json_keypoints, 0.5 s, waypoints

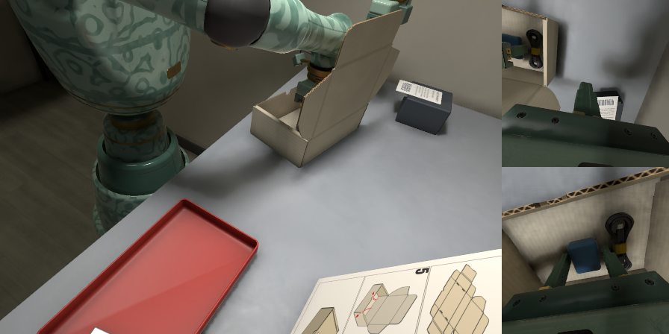R 500 45 842, 6 -3 -100, 44 90 0, 56. L 595 235 980, 6 -3 -100, 43 90 0, 0. Base. Camera 531 -589 1263, -18 70 -69, 93 35 10
{"right": {"points": [493.4, 48.3, 961.9, 483.9, 10.4, 842.2, 517.1, 79.1, 842.1]}, "left": {"points": [587.5, 238.4, 1099.4, 599.0, 244.2, 979.6, 590.3, 226.2, 979.6]}, "base": [0.0, 0.0, 0.000]}

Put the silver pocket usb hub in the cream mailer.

{"right": {"points": [490.0, 49.2, 1029.9, 481.8, 10.5, 910.4, 513.4, 79.9, 910.1]}, "left": {"points": [587.1, 238.0, 1099.0, 598.6, 243.8, 979.3, 589.9, 225.8, 979.3]}, "base": [-0.2, -0.4, 0.000]}
